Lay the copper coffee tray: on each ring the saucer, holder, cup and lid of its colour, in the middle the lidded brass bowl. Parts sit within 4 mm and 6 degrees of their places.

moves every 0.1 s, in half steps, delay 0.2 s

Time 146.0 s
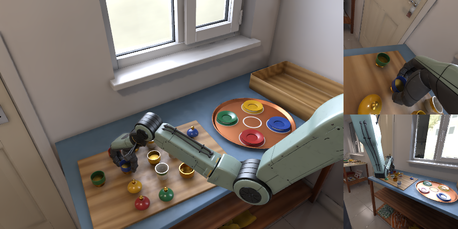C537 R451680412500600500419500558046t520523649i531588650m508588650r487549573e552645359

R584468534499512498500
R597486536499512498500r500501497
R601496536499512498500
R601502536499514498500
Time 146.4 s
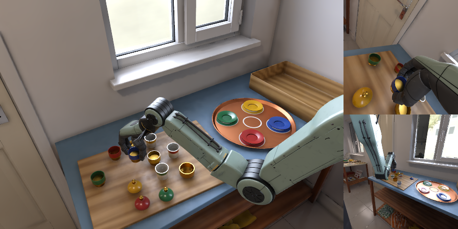C537 R465670418499600500423500563046t519523649i531588650m508588650r487550570e559648359

R599502537500516500500r500501499
R600504539501518497500
R600504539501518497500
R600504539499518498500
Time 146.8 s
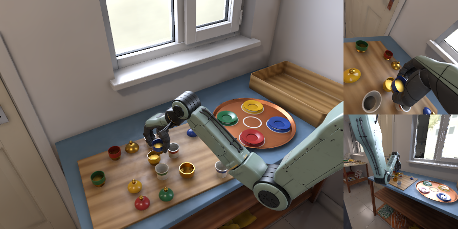C537 R487670426499600500430499572046t519523649i531588650m508588650r486551568e571652357

R600504539499518498500
R599504537499518498500
R599502537501520497500
R600502539501520497500
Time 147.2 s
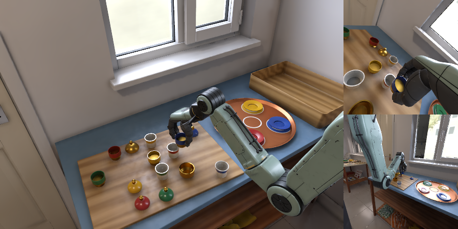C537 R509670435499600500441500581046t519523649i531588650m508588650r486551567e580654354

R600502539502520499500
R599504537500520500500
R599502537499520498500
R599504537501520497500
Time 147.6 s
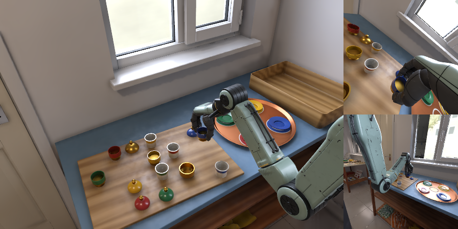C537 R532671443499600500454500589046t519523649i531588650m508588650r486551567e585655351

R598504538501520497500
R599502537501520497500
R600502539501520497500
R599504540500518500500
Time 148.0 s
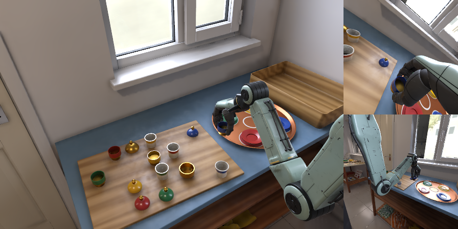C537 R551672451499600500466500594046t519523649i531588650m508588650r486551567e588655351

R598502538500518500500
R599502537501518497500
R599502537501518497500
R598502538501518497500
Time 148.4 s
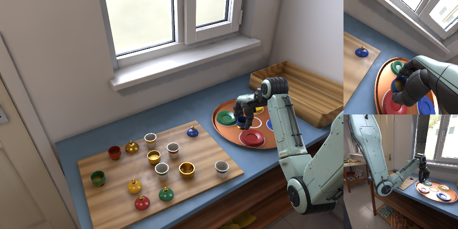C537 R576672460499600500481500598046t519523649i531588650m508588650r486551567e592654356

R598502538501516497500
R598504538501514497500
R598506538502514499500
R591516535500512500500
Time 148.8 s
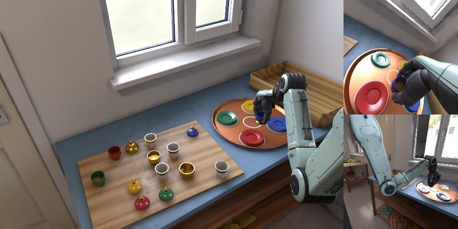C537 R598673469500600500494500600046t519523649i531588650m508588650r486551567e596653363

R581524531501510497500
R556532521501506497500
R529536512502504499500
R509524504
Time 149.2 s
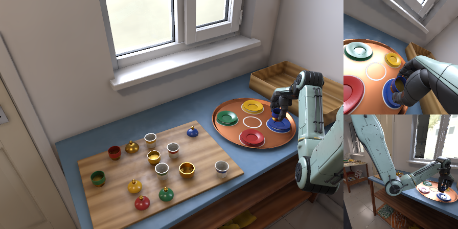C537 R616676475499600500501500600046t519523649i531588650m508588650r486551567e600651368

R502506499
hold
hold
R498514501
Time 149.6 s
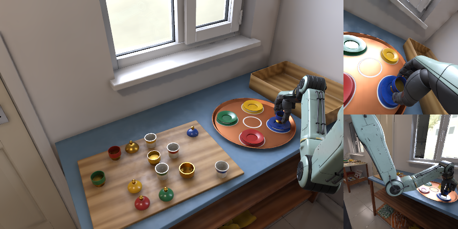C537 R620681477500600500503500600046t519523649i531588650m508588650r486551567e601651368

R498524501
R500524500
R500514500
R500508500
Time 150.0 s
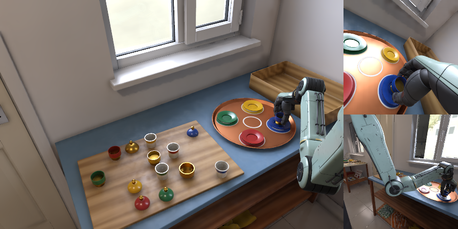C537 R620684477500600500503500600046t519523649i531588650m508588650r486551567e601651367

hold
hold
Rt502508499
Rt501506499m500497499
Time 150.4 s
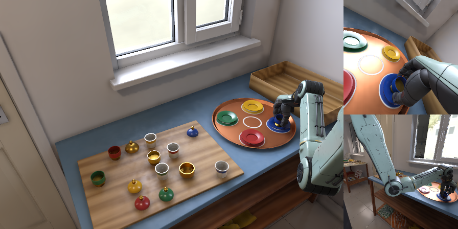C537 R620686477500600500503500600046t519523649i531588650m508588650r486551567e601652367

Rt500502500i500499500m500499500
R500500500t499500500i500501500m500501500
Rt499499500
Ri500501500m500501500
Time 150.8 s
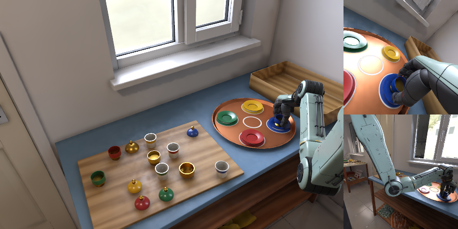C537 R620686477500600500503500600046t520523649i531588650m508588650r486551567e601652367

R500498500t500499500i500501500m500501500
R500494500t500497500i500503500m500503500
R500480500t500494500i500507500m500506500r500499503
R495464498t500491500i500510500m500509500r500499506
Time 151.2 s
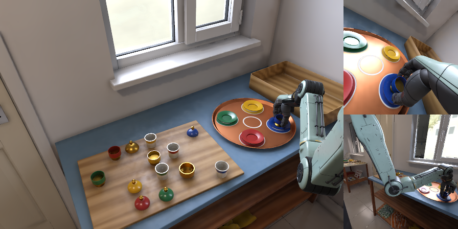C537 R620686477500600500503500600051t519521649i531590651m508590650r486551567e601651367

R475456490499498498500m500508500r500499506
R450454480499494498500t500497500r500499507
R425466471498492501500r500499506
R410480464498490501500r500499505
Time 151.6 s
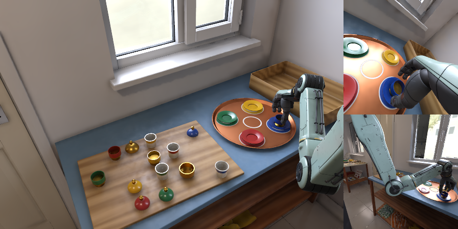C537 R614677475501600500501499600068t519512649i531600651m508600650r487550575e599652367

R404492461500488500500
R402498462500486500500r500499501
R402500462498486501500
R402500462499486503500
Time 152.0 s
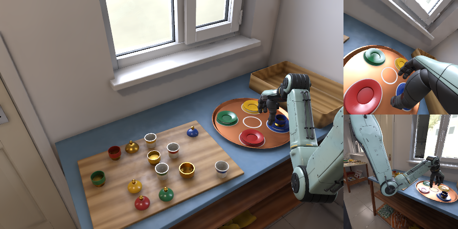C537 R593674467501600501492499600069t519512649i531600651m508600650r487549580e594654359

R402500462499484503500
R402500462498484501500
R403498464498484501500
R402500462499484503500
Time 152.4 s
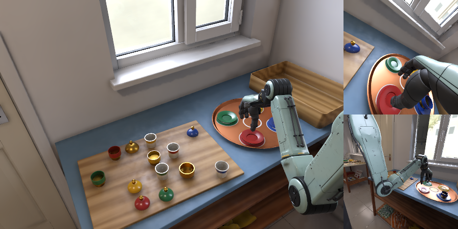C537 R574674459501600500483500598069t519513649i531600651m508600650r487548580e591655354

R402500462499484503500
R403498464501482502500
R403498464501482502500
R402500462498482501500
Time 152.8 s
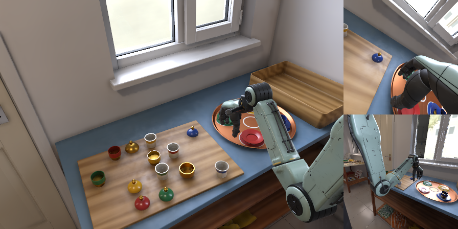C537 R552674450501600500471500596069t519513649i531600651m508600650r487548580e589655350

R402500462498482501500
R403500464499482503500
R403500464499482503500
R402498462499480503500
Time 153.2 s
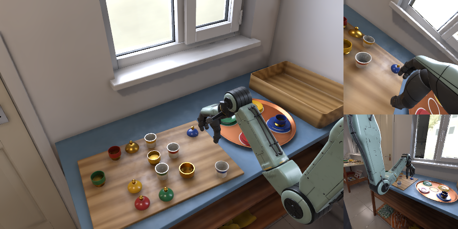C537 R531674442501600500458500591069t519513649i531600651m508600650r487548580e586655350

R402498462499480503500
R403498464501482502500
R403500464500482500500
R402500462498482501500
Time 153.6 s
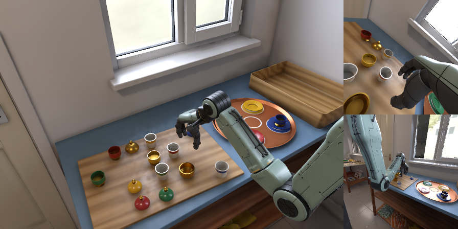C537 R506673432501600501444500583069t519513649i531600651m508600650r487548580e578654352

R404498461499482503500
R405498463499484503500
R403498464499484503500
R403500464501484502500
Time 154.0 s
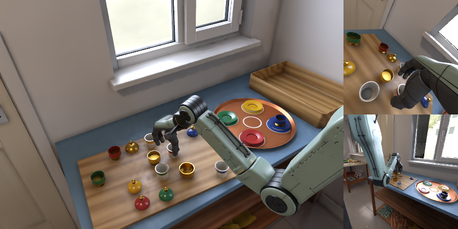C537 R487673425501600500434500575069t519513649i531600651m508600650r487548580e571653355

R403500464500484500500
R402498462498484501500
R402498462499486503500
R405498463501486502500
